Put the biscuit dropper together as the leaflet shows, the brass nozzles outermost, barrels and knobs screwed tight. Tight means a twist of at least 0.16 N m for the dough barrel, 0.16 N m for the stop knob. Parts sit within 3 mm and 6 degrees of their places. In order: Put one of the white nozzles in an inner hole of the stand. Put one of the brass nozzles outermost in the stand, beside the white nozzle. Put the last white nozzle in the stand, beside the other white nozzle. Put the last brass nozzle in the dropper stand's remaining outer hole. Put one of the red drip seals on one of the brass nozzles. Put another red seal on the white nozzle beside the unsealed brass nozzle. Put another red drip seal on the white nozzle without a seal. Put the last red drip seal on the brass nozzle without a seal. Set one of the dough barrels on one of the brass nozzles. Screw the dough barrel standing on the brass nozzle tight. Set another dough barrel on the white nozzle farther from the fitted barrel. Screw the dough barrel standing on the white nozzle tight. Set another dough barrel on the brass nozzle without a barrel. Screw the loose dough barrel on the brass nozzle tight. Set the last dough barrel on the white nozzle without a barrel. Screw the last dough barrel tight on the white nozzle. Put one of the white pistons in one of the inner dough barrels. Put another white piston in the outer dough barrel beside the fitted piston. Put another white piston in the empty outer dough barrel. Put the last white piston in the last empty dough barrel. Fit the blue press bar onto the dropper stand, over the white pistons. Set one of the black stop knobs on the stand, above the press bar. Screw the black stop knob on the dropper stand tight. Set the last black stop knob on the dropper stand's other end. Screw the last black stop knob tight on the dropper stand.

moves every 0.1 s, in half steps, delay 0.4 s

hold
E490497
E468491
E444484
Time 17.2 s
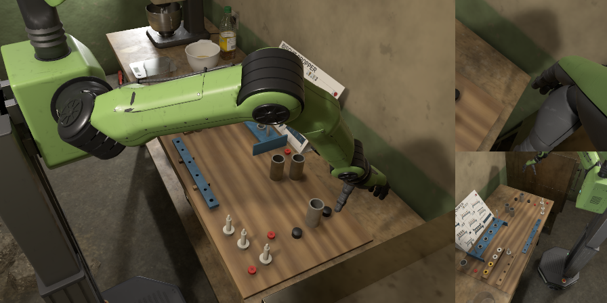C542 R581675400500600500587500550096t515488623i521606624m504606625r487607622e517573365

E435482
E448485
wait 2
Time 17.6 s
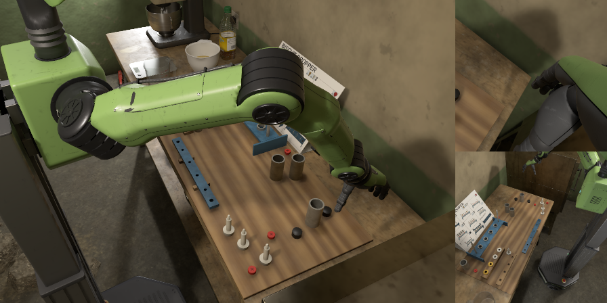C542 R581675400500600500587500550096t515488623i521606624m504606625r487607622e517573365

hold
hold
hold
hold
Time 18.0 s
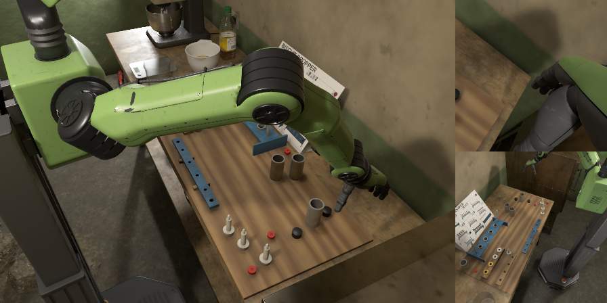C542 R581675400500600500587500550096t515488623i521606624m504606625r487607622e517573365

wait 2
Ri501500500r500487501
Ri502500500m501500500r500460494
Ri502500500m502500500r502440468
Rm502500500r503451451
Rr503478454
hold
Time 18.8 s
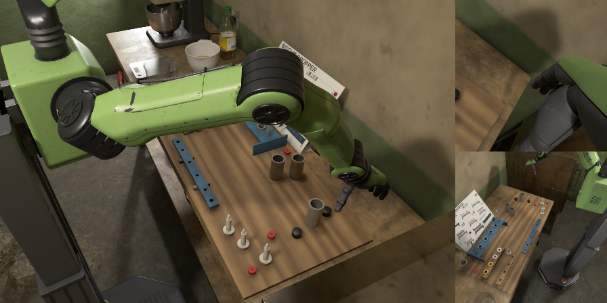C542 R581675400500600500587500550096t515488623i522605624m504606625r487597623e517573365

hold
hold
B500500502
B500500508
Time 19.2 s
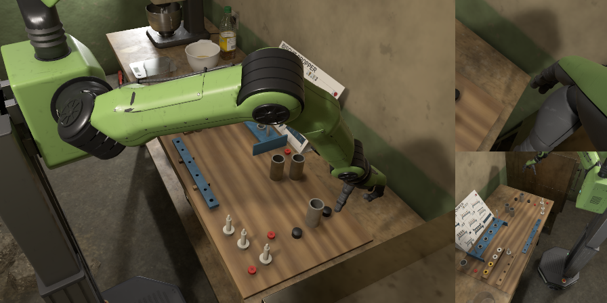C542 R581675400500600500587500550096t515488623i523606624m506606625r490540570e517573365

B500500515
B500500523
R499500504 B500500530
B500500537
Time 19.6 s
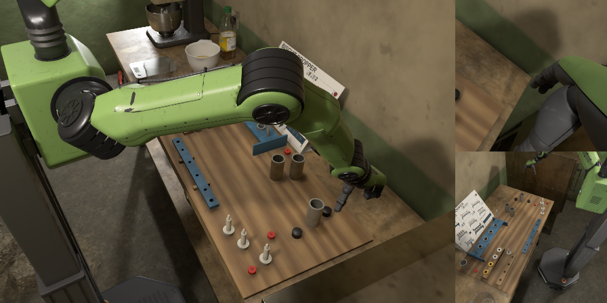C542 R581675401500600500587500550096t515488623i523606624m506606625r490540566e517573365

B500500543
R499500502 B500500549
B500500555
R499500504 B500500560
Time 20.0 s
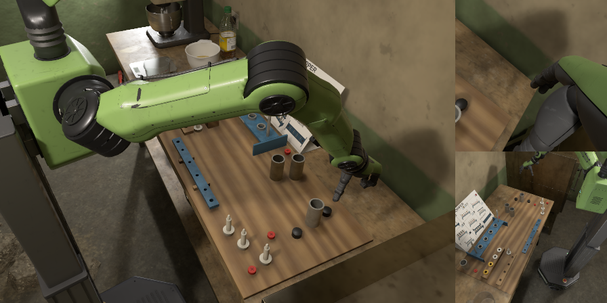C542 R582675414500600500583500556096t515488623i523606624m506606625r490540566e521573376

B500500565
B500500569
R499498502 B500500573
B500500577
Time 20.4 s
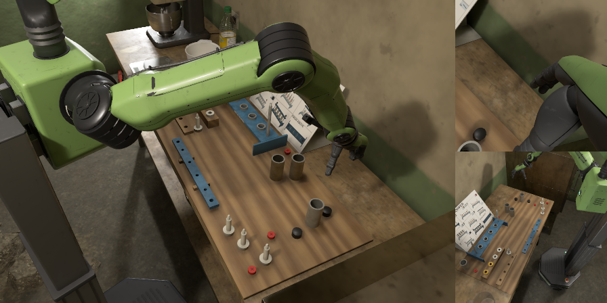C542 R579675441500600500573500568096t515488623i523606624m506606625r490540566e525573395

B500500580
B500500582
B500500584
B500500585
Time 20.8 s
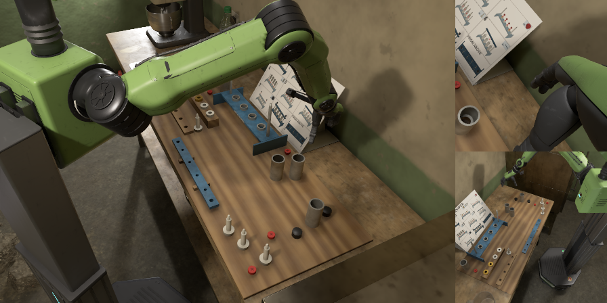C542 R569675478500600500557500582096t515488623i523606624m506606625r490540566e526573422

B500500585
B500500585
B500500584
B500500583
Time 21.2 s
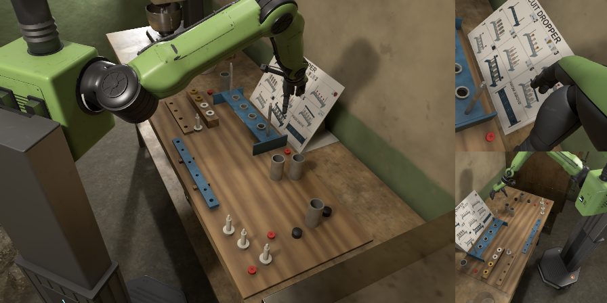C542 R548675517500600500535500594096t515488623i523606624m506606625r490540566e520573452

B500500581
B500500578
B500500574
B500500570
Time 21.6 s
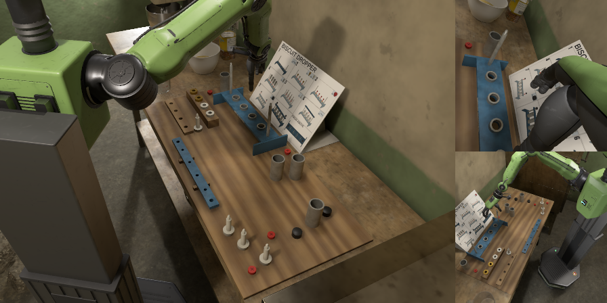C542 R518675549500600500510500599096t515488623i523606624m506606625r490540566e507573480

B500500566
B500500561
B500500556
R502500498 B500500550
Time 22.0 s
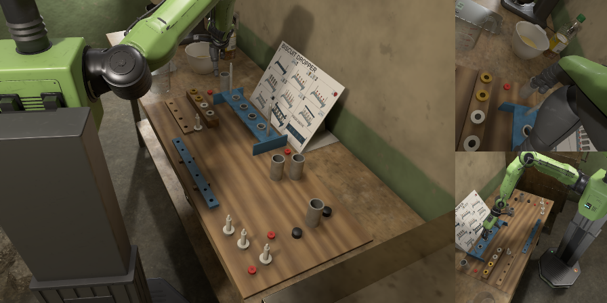C542 R483675572500600500487500599096t515488623i523606624m506606625r490540566e489573501

B500500544
B500500537
B500500531
B500500524
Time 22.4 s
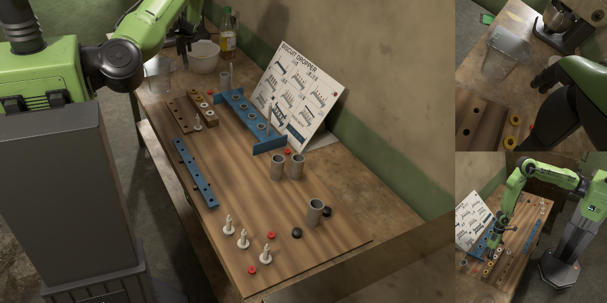C542 R457675582500600500472500596096t515488623i523606624m506606625r490540566e477573511

R502498500 B500500517
R504500500 B500500510
hold
hold
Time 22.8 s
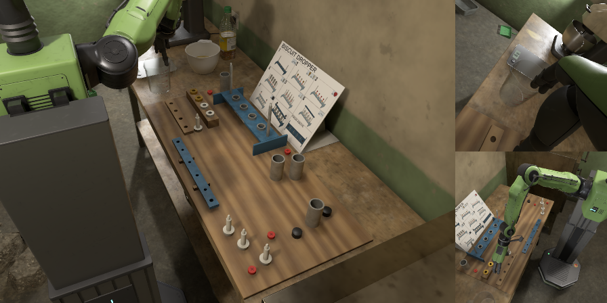C542 R435675587500600500460500592096t515488623i523606624m506606625r490540566e463573520

hold
hold
hold
R518498484501500506500t500506501i500490501m500493500
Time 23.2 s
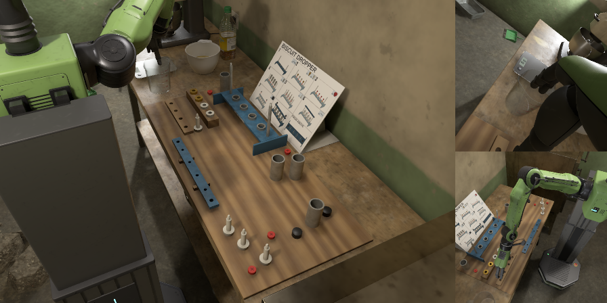C542 R431675588500600500457500591096t515488623i523606624m506606625r490540566e461573521

R537500467505502512500t500512501i500485501m500488500
R546502458507502515500t500512501i500487500m500488500
R546506458509500515500t500513500i501489500m500488500
R540510461509500515500t500512500i501488500m500488500
